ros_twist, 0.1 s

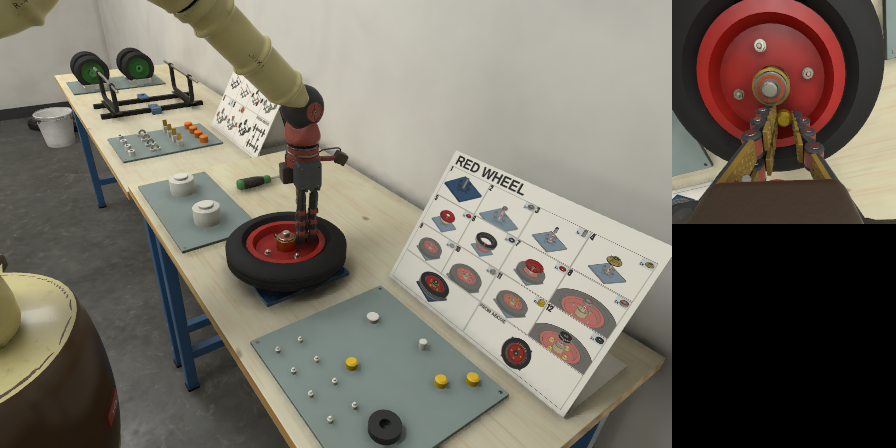R 571 284 70, 0 0 -100, -17 99 0, 19. Base. Camera 461 -579 612, 18 84 -52, 98 -19 3

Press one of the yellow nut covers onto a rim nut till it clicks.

twist: {linear: {x: 0.000, y: 0.000, z: 0.000}, angular: {x: 0.00, y: 0.00, z: 0.00}}
gripper: {position: 0.011}
cmd_vel: {linear: {x: 0.000, y: 0.000}, angular: {z: 0.00}}
